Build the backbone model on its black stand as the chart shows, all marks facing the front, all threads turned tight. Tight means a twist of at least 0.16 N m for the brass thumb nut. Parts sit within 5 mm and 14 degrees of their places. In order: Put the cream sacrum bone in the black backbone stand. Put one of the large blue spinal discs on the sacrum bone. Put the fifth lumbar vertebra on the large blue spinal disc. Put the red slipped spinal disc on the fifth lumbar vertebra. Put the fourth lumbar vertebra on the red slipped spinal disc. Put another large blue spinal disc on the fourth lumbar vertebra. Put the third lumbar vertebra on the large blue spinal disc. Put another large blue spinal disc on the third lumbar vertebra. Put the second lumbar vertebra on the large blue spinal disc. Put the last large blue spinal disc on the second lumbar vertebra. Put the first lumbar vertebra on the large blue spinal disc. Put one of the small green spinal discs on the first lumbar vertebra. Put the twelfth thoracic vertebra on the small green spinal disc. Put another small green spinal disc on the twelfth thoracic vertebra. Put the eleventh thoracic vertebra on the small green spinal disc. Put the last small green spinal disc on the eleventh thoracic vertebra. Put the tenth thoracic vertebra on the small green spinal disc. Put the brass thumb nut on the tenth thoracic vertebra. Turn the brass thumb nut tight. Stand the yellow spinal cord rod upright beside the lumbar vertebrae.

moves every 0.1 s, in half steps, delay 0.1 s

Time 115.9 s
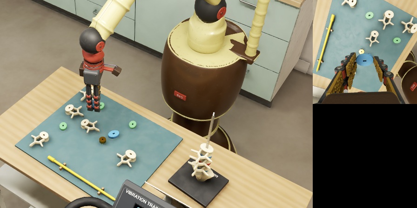C545 R463797548499600500511500599045e526672611

R587430461501472498500
R587430461501474498500
R589432462499474497500
R588432464499474497500
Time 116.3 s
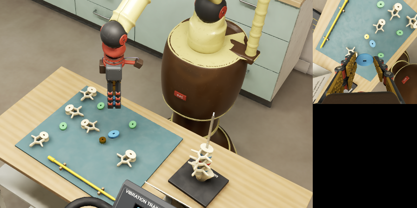C545 R483782539499600500490500599045e540664614

R586432463499474497500
R586432463501474498500
R587432461501472498500
R587432461499472497500
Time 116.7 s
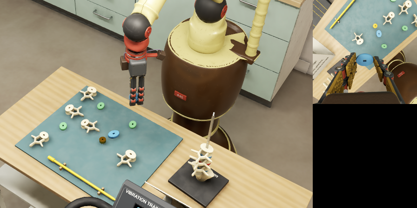C545 R498771532499600500474500597045e547661616

R586432463499474497500
R585432465499474497500
R586432463498474499500
R590440461500472500500
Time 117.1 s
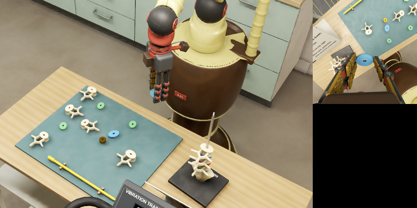C545 R518756523500600500454500589045e555659618

R594448458501472498500
R598460456501472498500
R600472456499472497500
R602486457499472497500
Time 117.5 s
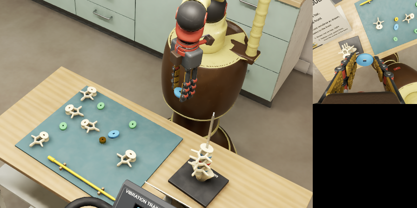C545 R535748515499600501440499580045e559659615

R598496459498474499500
R582506465498478499500
R561514475499484497500
R534522489499490497500
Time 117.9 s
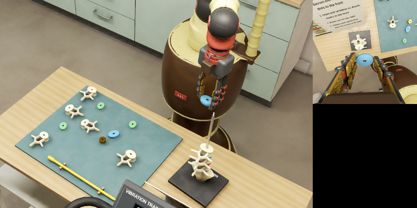C545 R555747506499600501426499567045e564661609

R514528497
R503528502
R501522503
R499518504
